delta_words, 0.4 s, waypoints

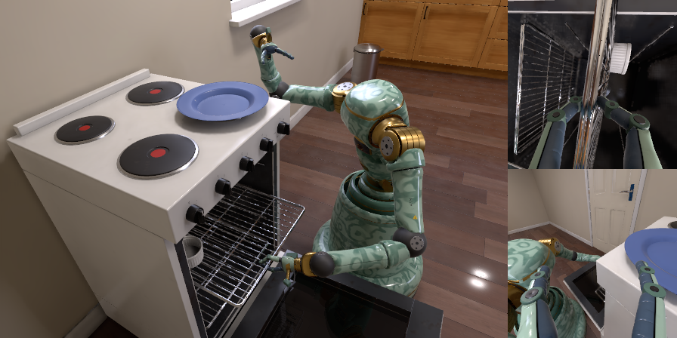R 58 344 1051, 31 21 -93, -95 0 -32, 83, tips 0 -50 96, 0 49 97. L -12 789 604, -95 24 21, -23 -97 4, 1, tips 0 9 94, 0 -3 95. Camera 783, -3 59 81, 100 5 0

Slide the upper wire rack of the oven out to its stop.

R right 0 L right 68 down 1 near 41 tipaway 0 close 1t500470474i500534450
